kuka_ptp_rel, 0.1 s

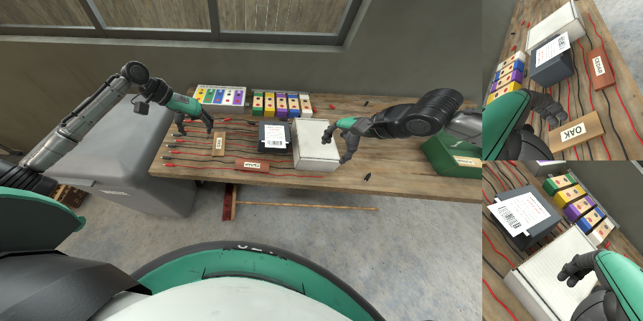R joints 65 76 -71 126 64 -59 34, 428 -224 146, -9 -1 -100, 94 34 -8, 68, tips 15 5 125, 23 88 126, 6 88 125, -9 40 66, -21 40 59. L joints 36 52 -29 100 86 -78 -45, 466 222 127, -1 1 -100, -31 95 1, 67, tips 15 -6 124, 24 -88 125, 6 -88 125, -10 -40 66, -21 -39 60. Torso joints 332. Base. Head 8 53. Camera 93 10 527, 56 8 -83, 14 -99 -1

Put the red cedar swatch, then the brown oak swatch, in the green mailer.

L: PTP_REL {A1 2.66, A2 -3.77, A3 -2.05, A4 -4.51, A5 -1.08, A6 -0.80, A7 -2.93}
L: GRIP(67.8)
